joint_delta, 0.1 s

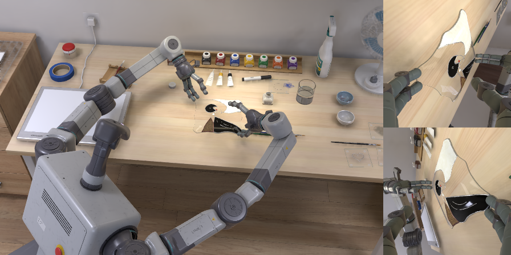R joints 110 9 -66 30 -57 78 -78, 850 46 95, -3 86 -52, 2 -52 -86, 114, tips 0 -64 146, 12 68 146, -12 67 146. L joints 107 35 -57 36 -67 95 -84, 838 262 78, 4 -76 -65, 5 -64 76, 77, tips 0 47 146, 12 -48 147, -12 -47 147. Torso joints 26. Camera -71 -858 1422, 42 54 -73, 78 -62 -2

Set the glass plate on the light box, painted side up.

R486516515585503464547485i500476504m500478504 L487534520556522508523485t500500500i500522499m500515499
